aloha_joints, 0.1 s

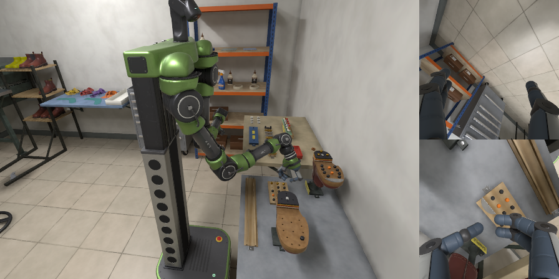R joints -36 20 83 -35 -88 -115, 544 44 918, -3 1 -100, -85 53 3, 17, tips 0 -18 129, 12 16 131, -12 17 131. L joints 79 -14 117 -28 -108 -33, 83 565 884, -2 48 -88, -70 -63 -33, 126, tips 0 75 145, 12 -74 147, -12 -74 147. Torso joints 698. Base. Camera 306 -954 1703, -16 86 -48, 99 16 -3
[1.380, -0.251, 2.039, -0.487, -1.891, -0.584, 1.00, 0.000, 0.075, 0.145, 0.012, -0.074, 0.147, -0.012, -0.074, 0.147, -0.631, 0.351, 1.454, -0.616, -1.533, -2.015, 0.13, 0.000, -0.018, 0.129, 0.012, 0.016, 0.131, -0.012, 0.017, 0.131, 0.698, 0.000, 0.000, 0.000]

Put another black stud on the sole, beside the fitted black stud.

[1.380, -0.251, 2.038, -0.487, -1.891, -0.584, 1.00, 0.000, 0.075, 0.145, 0.012, -0.074, 0.147, -0.012, -0.074, 0.147, -0.725, 0.401, 1.232, -0.652, -1.428, -1.851, 0.13, 0.000, -0.017, 0.129, 0.012, 0.016, 0.131, -0.012, 0.017, 0.131, 0.698, 0.000, 0.000, 0.000]
